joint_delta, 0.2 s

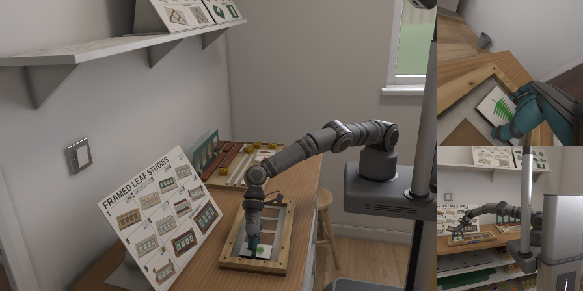R joints -56 70 -24 41 60 54 -71, 422 516 27, 0 0 -100, -6 100 0, 39, tips 13 4 104, 13 73 105, 5 37 60. Torso joints 558. Base. Camera 199 1364 702, 32 -88 -36, -95 -32 -7

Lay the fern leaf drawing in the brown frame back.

R501502500497500500501486t500503501i500497501m500500500 B500500500
